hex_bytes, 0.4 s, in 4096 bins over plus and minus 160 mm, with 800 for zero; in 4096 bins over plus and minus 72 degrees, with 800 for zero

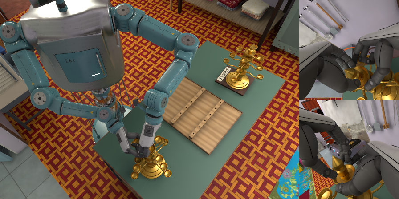R -71 864 317, 90 42 -11, -12 0 -99, 34, tips 14 13 124, 14 78 125, 6 45 62. L -62 837 316, 0 100 0, 27 0 96, 30, tips 15 -24 124, 24 -70 125, 7 -69 125. Base. Camera 1939, -5 84 54, 100 7 0

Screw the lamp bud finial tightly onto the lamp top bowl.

800800800800800800CF68008008008008008008008008007FE8127FF7F4807800CBE8017AF80080684C7FF80184A801800800800
